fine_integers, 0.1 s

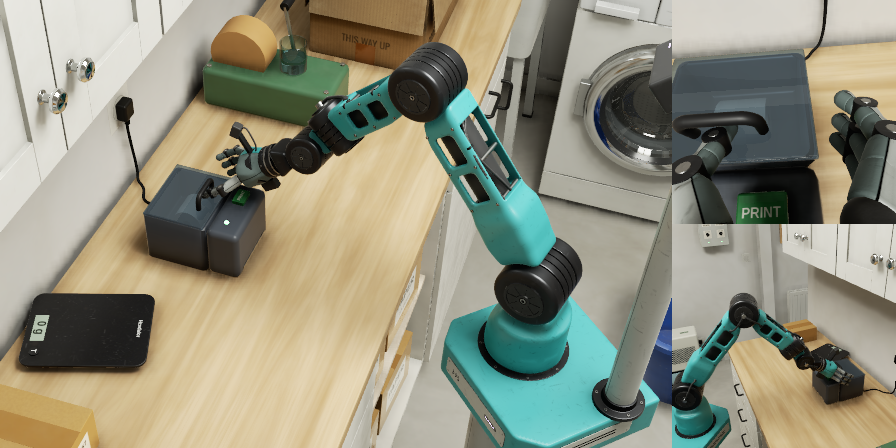R 397 -508 129, 58 -59 -57, -71 -70 0, 75, tips 0 -45 122, 19 45 123, 0 45 123, -19 45 123. Camera 914 961 1482, -34 -64 -69, -90 44 3
39712,-50836,12941,23085,-9719,12137,7531,0,-4547,12172,1934,4464,12331,0,4464,12331,-1935,4464,12330

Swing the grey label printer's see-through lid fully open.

39782,-50960,13341,23082,-9724,12137,7500,0,-4554,12163,1935,4427,12261,0,4427,12261,-1935,4427,12261
